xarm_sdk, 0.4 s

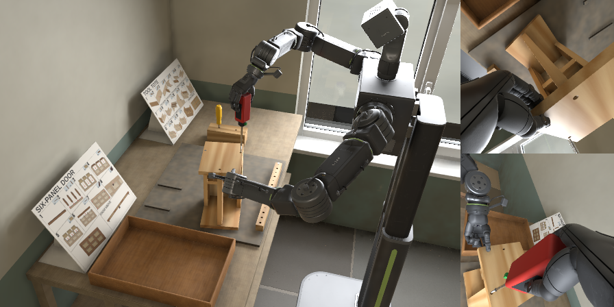R 509 67 1314, 0 5 -100, 65 76 4, 36, tips 7 15 103, 15 62 105, 4 65 106, -12 57 102, -24 60 92. L 508 184 1104, 20 -98 0, 0 0 100, 9, tips 13 -27 104, 20 -49 106, 6 -49 105, -9 -36 47, -18 -35 42. Base. Camera 175 1445 2134, 21 -78 -58, -96 -28 2
right.set_servo_cartesian([508.6, 66.9, 1314.0, 177.8, -2.2, 139.6])
right.set_gripper_position(379)
right.move_thumb(6.8, 15.3, 103.4)
right.move_index(15.0, 62.3, 105.0)
right.move_middle(3.7, 65.5, 105.5)
right.move_ring(-12.5, 57.0, 101.7)
right.move_little(-23.7, 59.7, 91.9)
left.set_servo_cartesian([507.5, 184.2, 1103.8, 90.1, -0.2, 11.6])
left.set_gripper_position(95)
left.move_thumb(13.2, -27.2, 103.9)
left.move_index(20.3, -48.7, 106.1)
left.move_middle(5.6, -48.9, 105.2)
left.move_ring(-8.7, -36.1, 46.8)
left.move_little(-18.3, -35.1, 42.4)
base.move(0.0, 0.0, 0.0)

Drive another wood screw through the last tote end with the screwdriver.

right.set_servo_cartesian([509.9, 63.5, 1313.9, 177.6, -2.7, 139.7])
right.set_gripper_position(222)
right.move_thumb(15.3, 62.2, 79.6)
right.move_index(17.1, 33.0, 94.0)
right.move_middle(4.2, 47.6, 99.9)
right.move_ring(-9.7, 53.0, 100.7)
right.move_little(-23.6, 59.6, 91.9)
left.set_servo_cartesian([507.2, 183.8, 1104.6, 90.0, -0.3, 11.6])
left.set_gripper_position(0)
left.move_thumb(20.8, -73.5, 69.9)
left.move_index(12.8, -15.8, 85.1)
left.move_middle(3.0, -23.4, 88.1)
left.move_ring(-8.8, -36.3, 46.7)
left.move_little(-17.8, -34.7, 42.8)
base.move(0.0, 0.1, 0.0)
